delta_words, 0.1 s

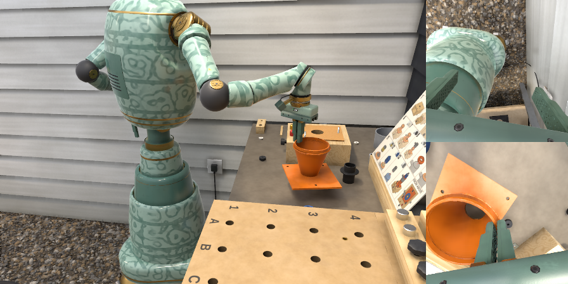R 265 491 1165, 0 100 1, -72 -1 70, 4. L -362 666 1745, 11 99 -5, 55 -1 84, 110. Base. Camera 1395, -1 39 92, 100 4 0

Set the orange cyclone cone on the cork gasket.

R right 38 up 27 away 41 ccw 16 close 4 L right 0 B500500500
